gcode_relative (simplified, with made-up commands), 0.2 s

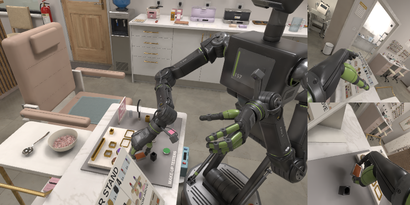R 568 -109 62, 3 -13 -99, 99 -13 5, 24, tips 15 20 124, 15 74 125, 6 44 64, -10 42 57, -22 41 52. L 506 152 379, 79 -54 -29, -60 -78 -17, 96, tips 15 12 123, 21 -106 124, 4 -106 125, -13 -107 122, -28 -104 102. Base. Camera 860 415 738, -47 -69 -56, -84 55 2

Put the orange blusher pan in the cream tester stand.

T1 G91 G1 X-6.0 Y-25.7 Z2.8 A0.1 B0.0 C7.5 S9.5
T1 M100 (thumb) 0.5 -3.7 1.0
T1 M100 (index) -0.2 2.5 1.0
T2 G91 G1 X0.0 Y-0.4 Z0.0
